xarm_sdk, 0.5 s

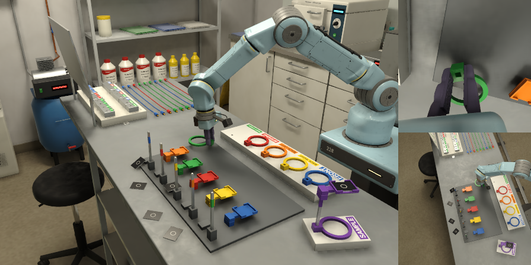R 566 -258 40, -7 11 -99, 85 52 0, 17. Base. Camera 1141 680 612, -45 -78 -44, -87 50 -1
arm.set_servo_cartesian([566.4, -257.7, 39.8, 180.0, -7.3, 121.6])
arm.set_gripper_position(197)
base.move(0.0, 0.0, 0.0)

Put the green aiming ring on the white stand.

arm.set_servo_cartesian([530.7, -263.5, 63.7, 179.9, -7.2, 80.9])
arm.set_gripper_position(0)
